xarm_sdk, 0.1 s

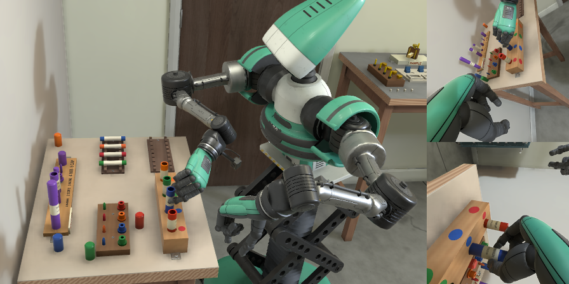R 527 125 92, 76 -23 -61, 30 95 1, 8, tips 15 31 124, 15 62 125, 7 45 63, -10 43 56, -22 41 51. L 526 422 186, 18 3 -98, -23 97 -1, 14, tips 15 -26 125, 15 -67 126, 6 -43 74, -10 -40 66, -22 -39 59. Base. Camera 956 1001 843, -45 -73 -51, -88 47 9
right.set_servo_cartesian([527.5, 125.4, 91.9, 179.3, 52.2, 162.1])
right.set_gripper_position(69)
right.move_thumb(15.0, 30.7, 124.1)
right.move_index(15.3, 62.3, 125.1)
right.move_middle(6.6, 44.8, 63.1)
right.move_ring(-10.2, 43.0, 55.9)
right.move_little(-21.9, 41.3, 51.1)
left.set_servo_cartesian([525.8, 422.2, 186.4, -179.4, 10.4, -166.8])
left.set_gripper_position(127)
left.move_thumb(15.0, -25.8, 124.6)
left.move_index(15.0, -67.1, 125.7)
left.move_middle(6.4, -43.3, 74.0)
left.move_ring(-10.3, -40.0, 66.1)
left.move_little(-21.7, -38.6, 59.3)
base.move(0.0, 0.0, 0.0)

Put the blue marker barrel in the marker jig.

right.set_servo_cartesian([529.3, 124.5, 75.3, 178.8, 51.4, 161.8])
right.set_gripper_position(0)
right.move_thumb(15.9, 41.7, 121.1)
right.move_index(17.3, 51.4, 121.3)
right.move_middle(6.6, 44.9, 63.8)
right.move_ring(-10.7, 42.6, 56.3)
right.move_little(-21.5, 41.3, 51.2)
left.set_servo_cartesian([526.1, 421.9, 186.6, -179.4, 10.4, -166.8])
left.set_gripper_position(125)
left.move_thumb(14.4, -25.9, 124.2)
left.move_index(14.7, -67.5, 125.7)
left.move_middle(6.3, -43.5, 74.9)
left.move_ring(-10.4, -40.1, 66.3)
left.move_little(-21.4, -38.6, 59.3)
base.move(-0.1, -0.1, 0.0)
